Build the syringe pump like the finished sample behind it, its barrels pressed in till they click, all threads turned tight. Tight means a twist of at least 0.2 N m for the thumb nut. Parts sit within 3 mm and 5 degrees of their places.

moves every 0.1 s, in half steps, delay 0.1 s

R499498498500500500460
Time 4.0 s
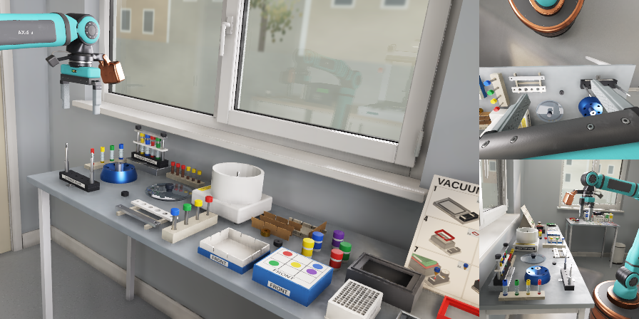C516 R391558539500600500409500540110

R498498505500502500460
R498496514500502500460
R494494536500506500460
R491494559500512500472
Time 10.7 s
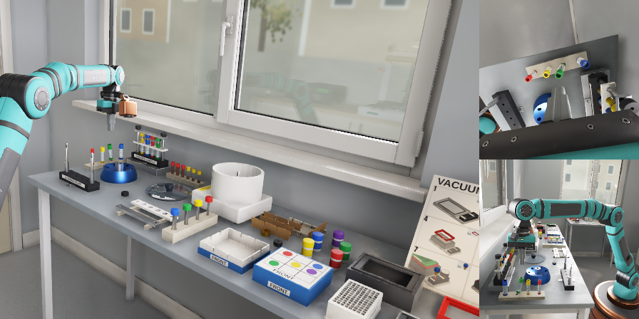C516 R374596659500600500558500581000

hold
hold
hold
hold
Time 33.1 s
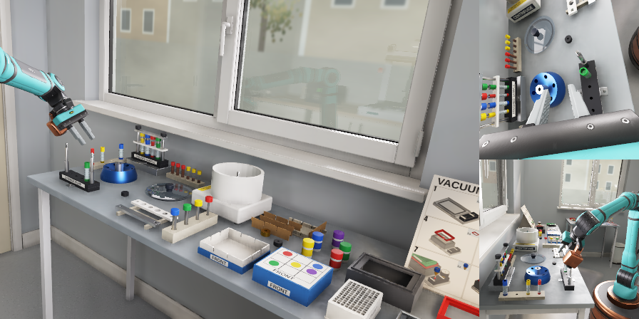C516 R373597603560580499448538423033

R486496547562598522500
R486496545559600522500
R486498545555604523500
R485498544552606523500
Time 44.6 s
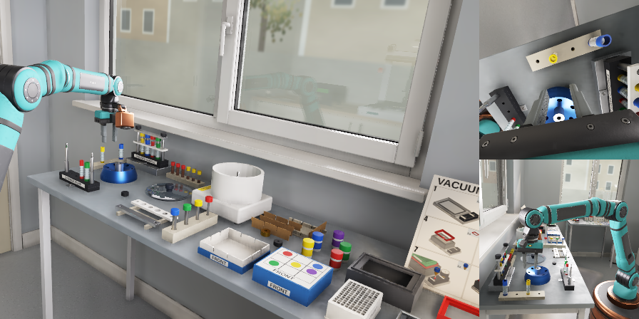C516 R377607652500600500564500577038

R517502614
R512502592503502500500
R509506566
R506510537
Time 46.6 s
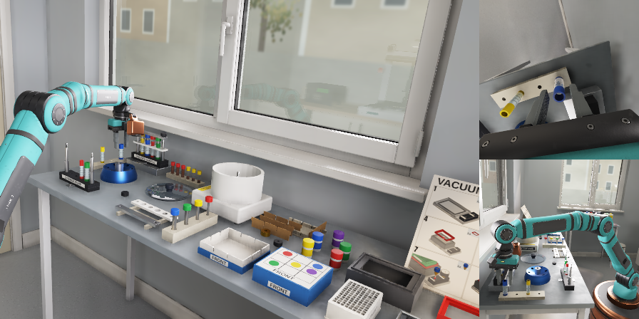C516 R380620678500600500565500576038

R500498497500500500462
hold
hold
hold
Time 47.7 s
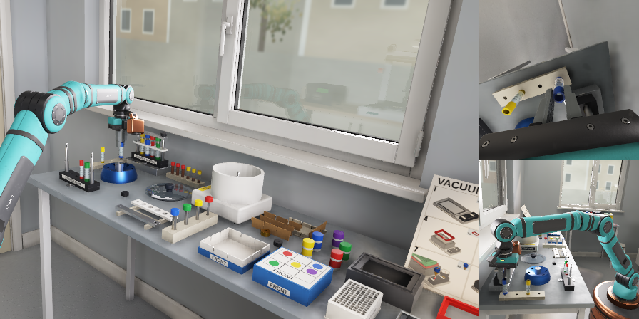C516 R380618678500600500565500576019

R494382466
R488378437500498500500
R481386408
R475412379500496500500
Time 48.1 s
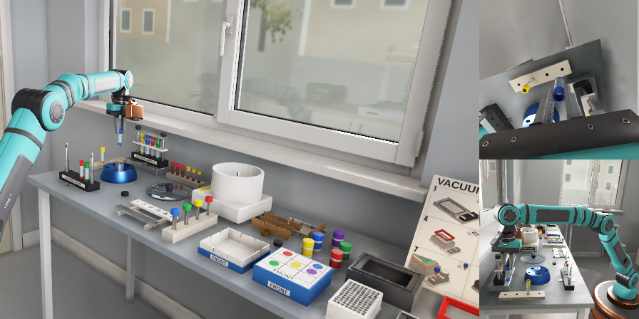C516 R379600673500600500565500576019

R470442360500496500500
R468470350500494500500
R466486346500494500500
R466494344500494500500
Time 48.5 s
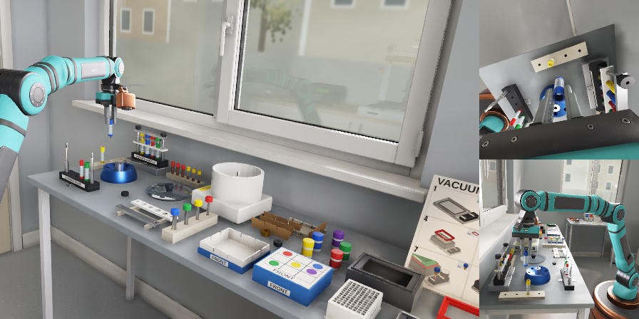C516 R375589652500600500563500577019

R468498344
R466502344498496501500
R468510345498496501500
R469528355498494501500
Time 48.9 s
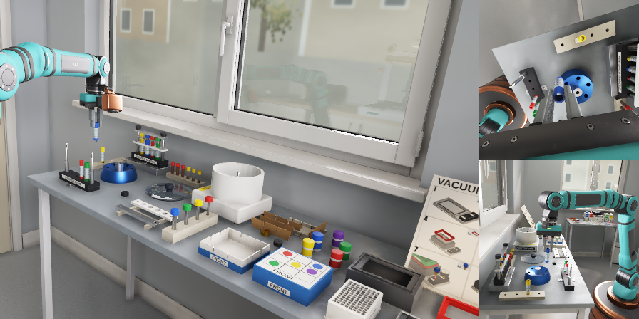C516 R369589626500600501561499579019

R473546368
R480566396
R486578426
R493578456
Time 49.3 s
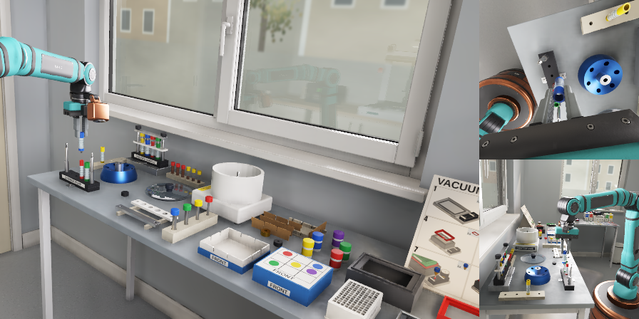C516 R364596604500600500559500581019

R495570476500498500500
R499550488
R498532494
hold
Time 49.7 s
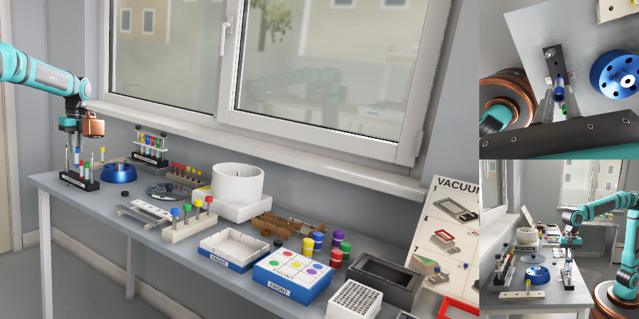C516 R363608598500600500558500581019

hold
R502498499
R502498499
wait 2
R500506497
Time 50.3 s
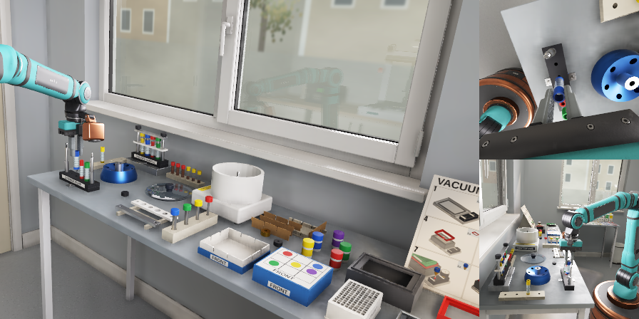C516 R363611598500600500558500581019

R499514496
R499518496
R500518497
R500516497
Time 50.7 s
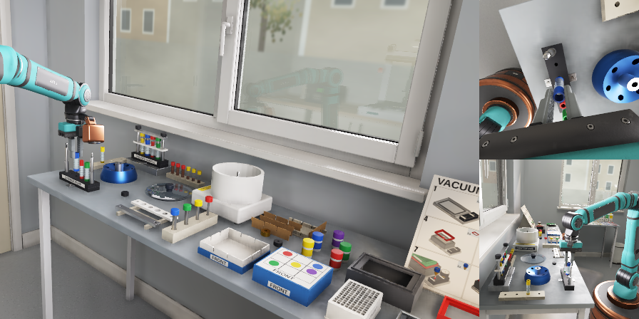C516 R363613598500600500558500581019

R502514499
R500512500
R500512500
R500516500
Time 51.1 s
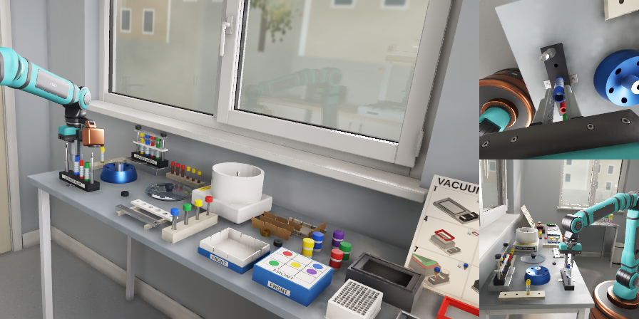C516 R363616598500600500558500581019

R500520497
R500522497
R500522497
hold
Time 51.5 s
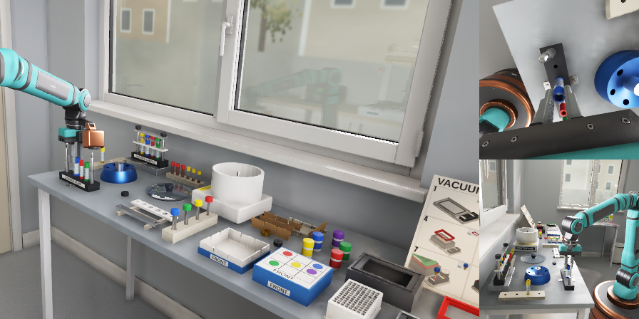C516 R363618598500600500558500581019

hold
R500508497
R500502497
R500500497
hold
hold
R500498497
R500496497
R500494497
hold
hold
hold
hold
R500496497
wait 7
R500498497500500500513
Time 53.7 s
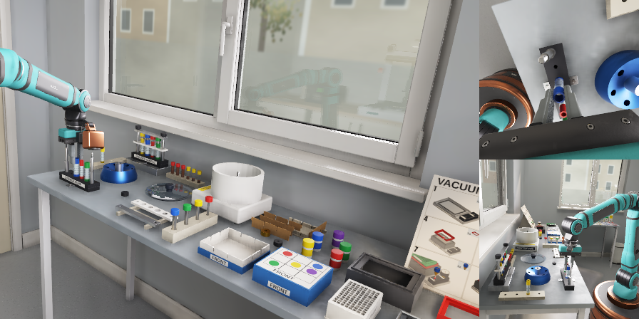C516 R363618598500600500558500581019

hold
hold
hold
R502494499
R502484499
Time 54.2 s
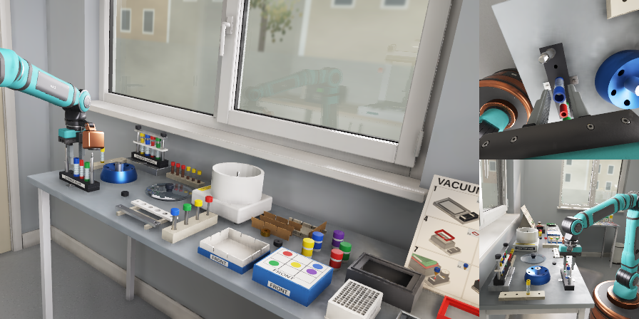C516 R363618598500600500558500581032

R500472503
R500456517
R502448540500500500503
R505454580
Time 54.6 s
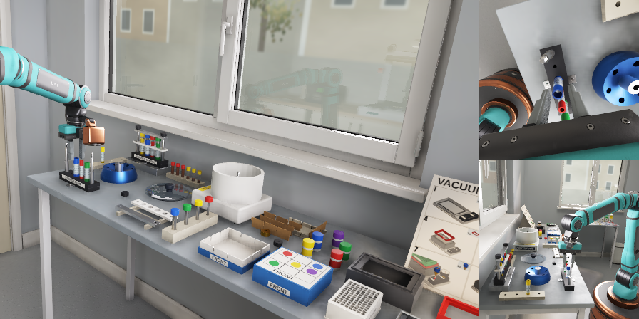C516 R363613600500600500558500581032

R508468615
R509482643
R509490653
R509494656
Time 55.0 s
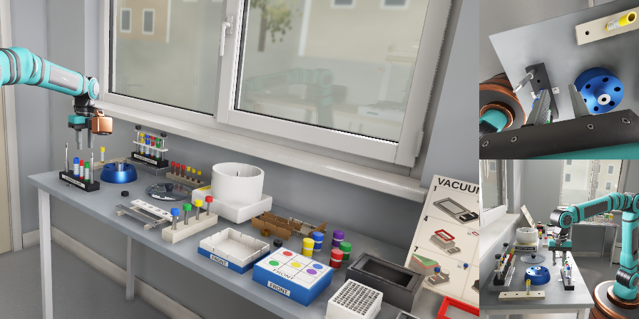C516 R364608619500600500558500581035

R511496652
R511500639
R508502622
R507504599
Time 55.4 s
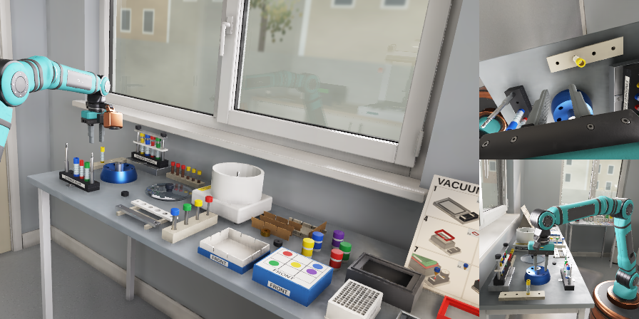C516 R366608644500600500558500581035

R505504575
R504510544
R502514520
hold
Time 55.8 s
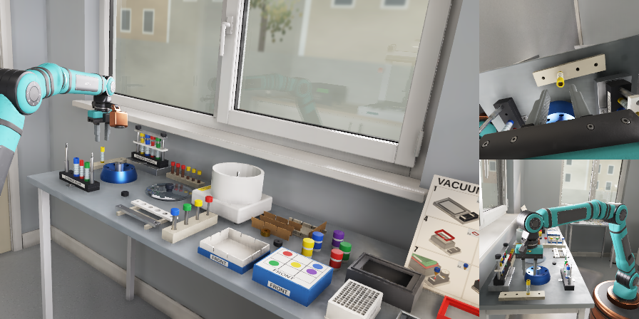C516 R366609657500600500558500581035

hold
hold
hold
R502506496
R502518496
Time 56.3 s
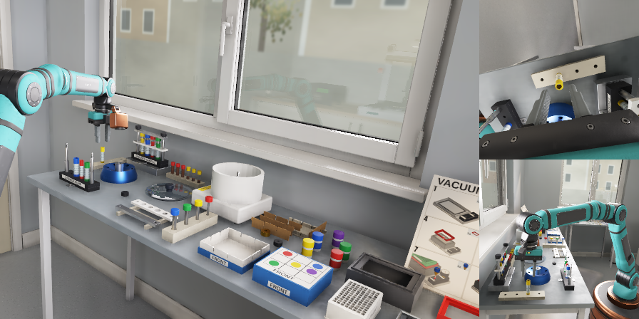C516 R366611657500600500558500581035

R502534496
R502546499
R502544499
R500534497
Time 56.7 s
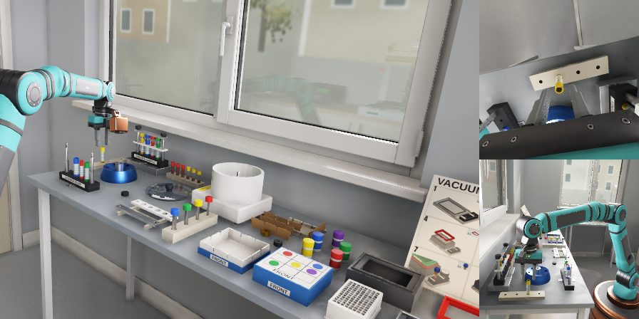C516 R366616657500600500558500581035

R500516497
R500506497
hold
hold
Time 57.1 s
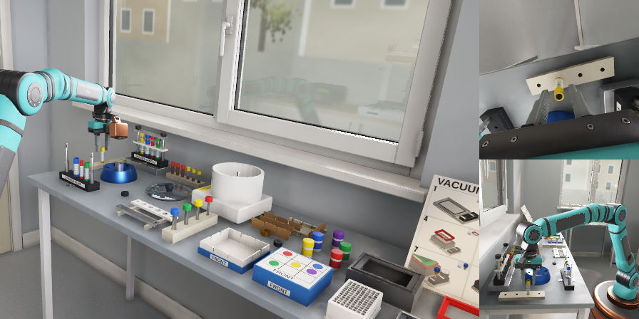C516 R366621657500600500558500581035

R500498497500500500465
hold
hold
hold
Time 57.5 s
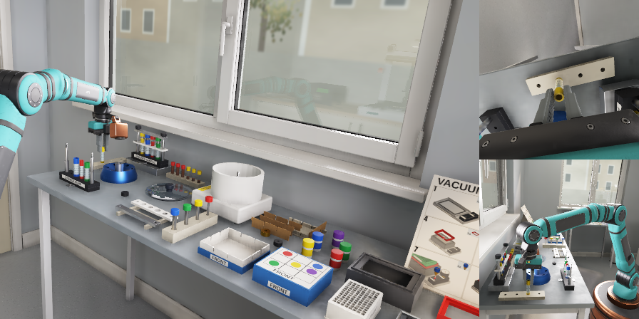C516 R366621657500600500558500581015

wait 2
R500488497
R500474497
R500450497
R500428493
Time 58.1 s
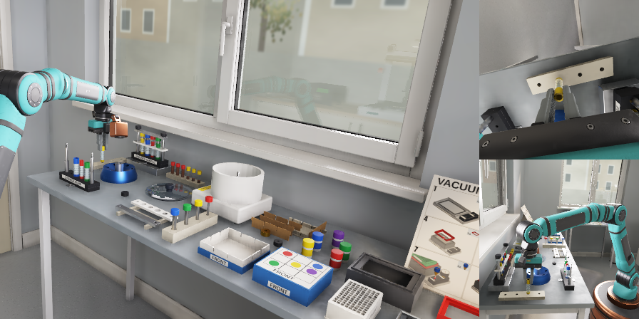C516 R366619657500600500558500581015

R497402482
R494382465
R489378437
R482388407
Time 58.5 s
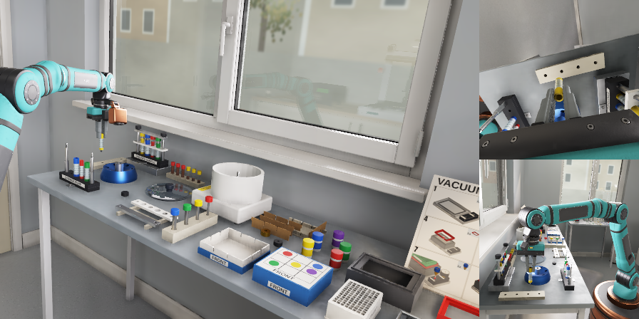C516 R366603654500600500558500581015

R477416379
R474444361
R473474352
R472498348
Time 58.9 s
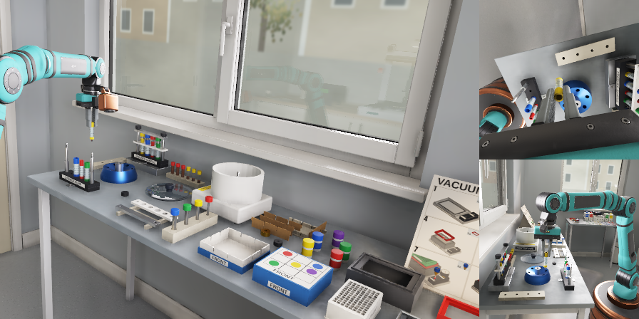C516 R362590634500600501558499581015

R474526354
R476548367
R480568396
R486578426
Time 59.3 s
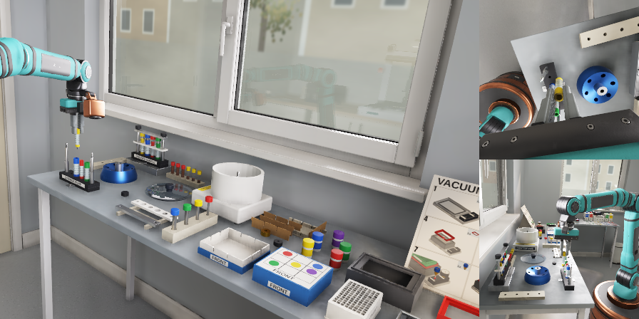C516 R357595611500600501558499581015

R493578456
R497568475
R499548488
R499532496
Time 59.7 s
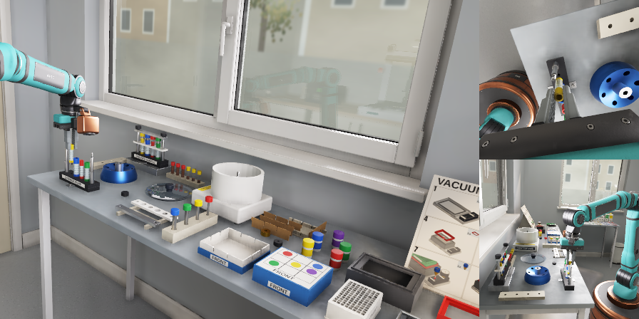C516 R356608603500600500558500581015

R500516497
hold
hold
hold
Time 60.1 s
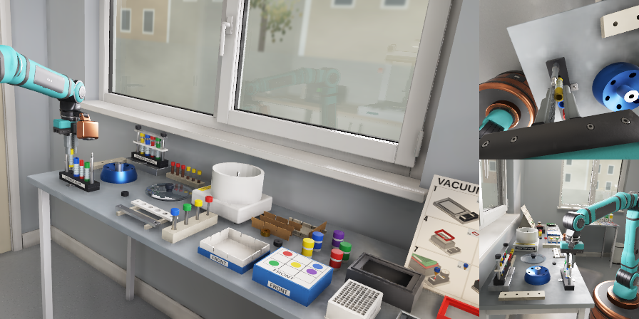C516 R356611603500600500558500581015

R500504497
R500512497
R500518497
R500518497
R500516497
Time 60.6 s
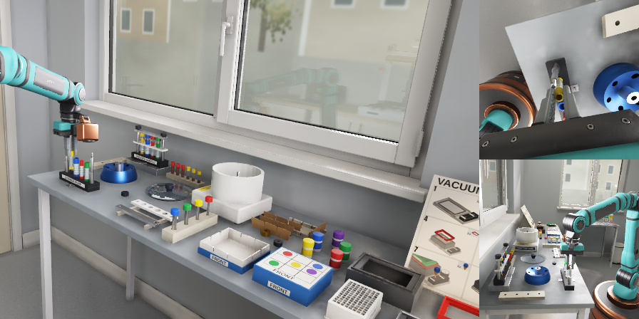C516 R356613603500600500558500581015

R500514497
R502514499
R502514499
R500516497
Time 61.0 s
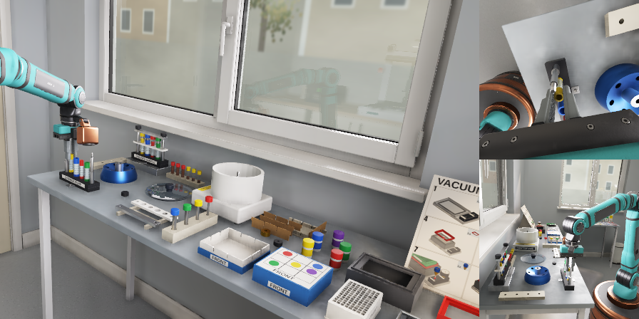C516 R356616603500600500558500581015

R500518497
R500520497
R500522497
R500516497
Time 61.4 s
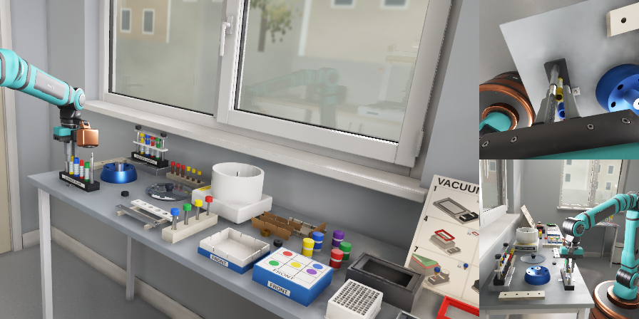C516 R356618603500600500558500581015

R500514497
R500508497
R500500497
hold
hold
hold
R500496497
hold
R500494497
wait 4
R500496497
hold
hold
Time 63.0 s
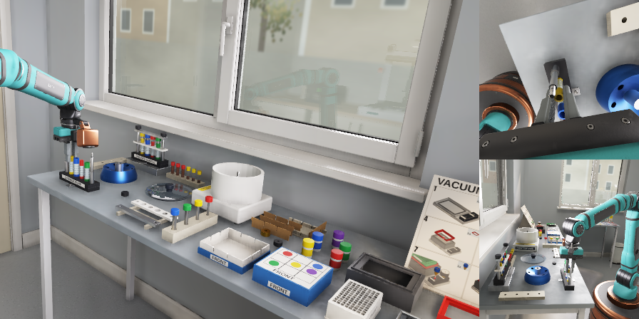C516 R356618603500600500558500581015

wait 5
R500498497500500500513
hold
hold
hold
R502494499
R502484499
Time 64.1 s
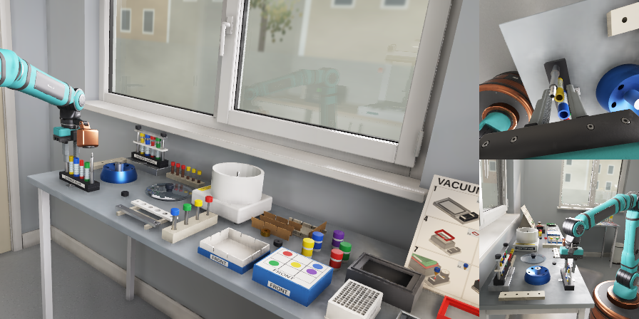C516 R356618603500600500558500581028

R502470496
R505448494
R517430486
R547422469
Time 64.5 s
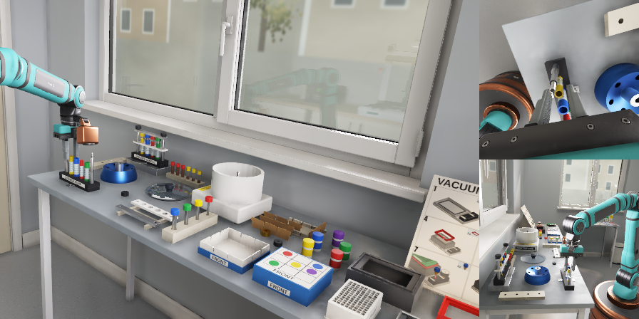C516 R356614603500600500558500581028

R579426448
R608440430
R622454420500500500518
R630468414
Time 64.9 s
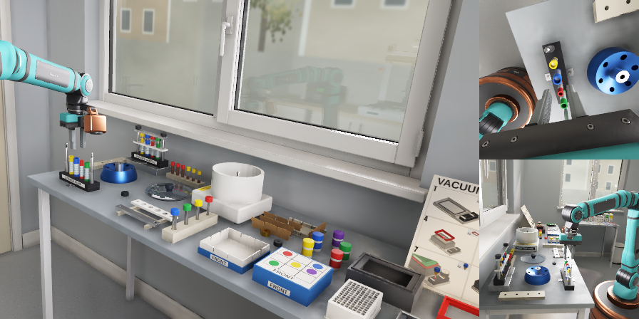C516 R367602596500600500558500581028

R632478413
R634486412
R634492412
R635496411
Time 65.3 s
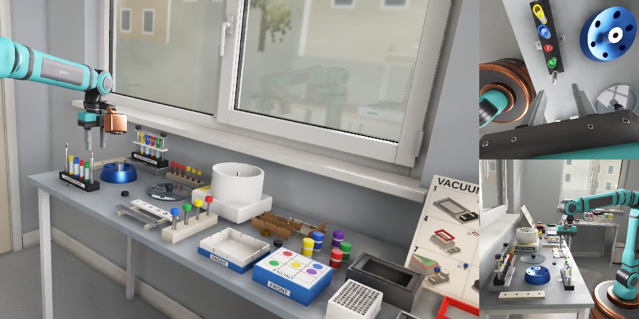C516 R389598582499600501558500581046

R635500411
R635504411
R634510412
R634518412
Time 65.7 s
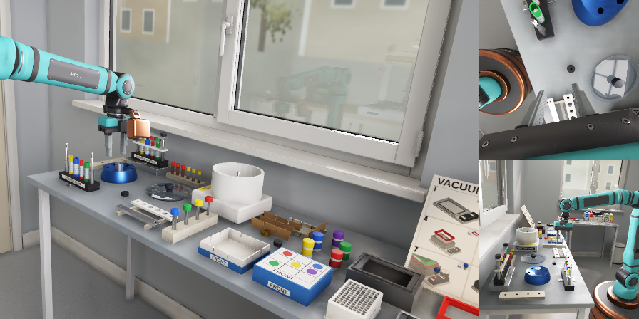C516 R411598568499600501558500581046

R631528414
R626542418
R616556425
R595568437
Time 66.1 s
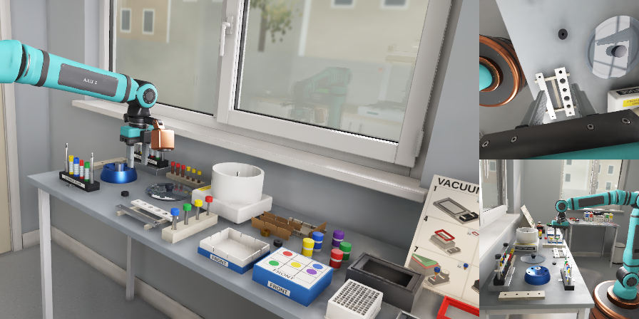C516 R433602554499600501558500581046

R571576452
R544576469
R524568483
R510550493
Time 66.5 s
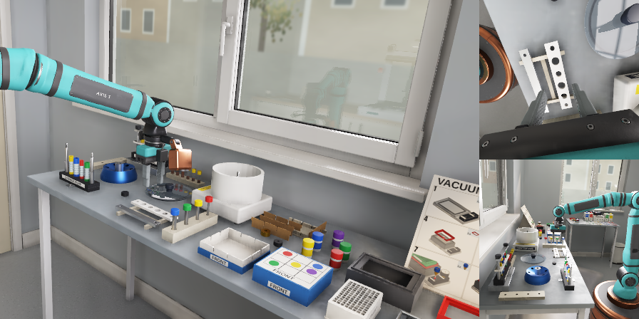C516 R447614545499600501558500581046

R502532496
R499516498
hold
hold
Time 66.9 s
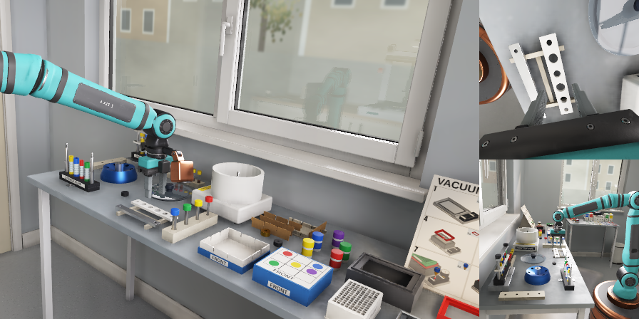C516 R449621544500600500558500581046

hold
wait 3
R496498501
hold
hold
